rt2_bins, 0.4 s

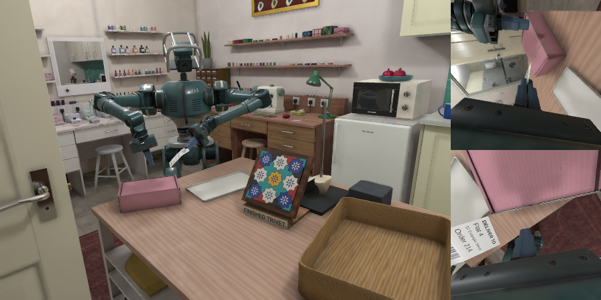R 539 -148 126, -4 24 -97, 15 -96 -24, 0. L 507 18 180, 78 -52 -34, -7 46 -89, 0. Base. Camera 1831 89 557, -95 7 -29, 9 100 -4

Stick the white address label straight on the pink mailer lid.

0 128 128 128 128 128 128 255 128 128 128 128 128 128 255 171 76 130
